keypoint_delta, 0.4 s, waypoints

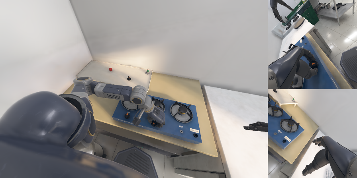R 466 386 55, 0 100 0, 14 0 99, 96, tips 15 -12 123, 21 106 124, 4 106 125, -13 107 122, -28 104 102. L 119 531 183, -1 100 2, -94 -2 35, 26, tips 15 -25 124, 23 -67 125, 6 -66 125, -10 -42 56, -22 -42 51. Base. Head 28 50. Camera 611, 0 77 64, 100 0 0

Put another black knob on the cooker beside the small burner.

R500500500 L500501500525500510475500492t501482495i499507498m500510496r500501500l500500500 B500500500 E499500
